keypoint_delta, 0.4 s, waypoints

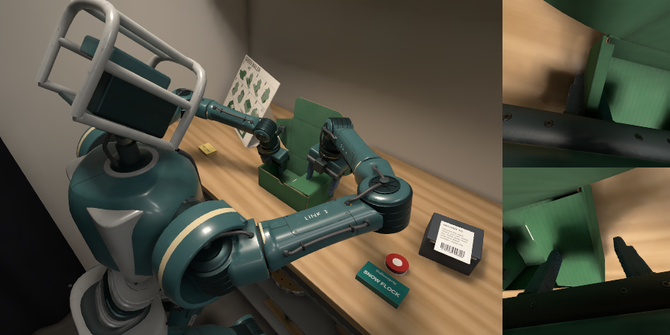R 197 594 695, -10 99 11, 65 15 -74, 75. L 81 664 862, 24 94 23, 68 0 -74, 9. Base. Camera 687, -2 60 80, 100 3 0

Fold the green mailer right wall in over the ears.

R472512527540516478527490493 L500507498499499507505499500 B500500500
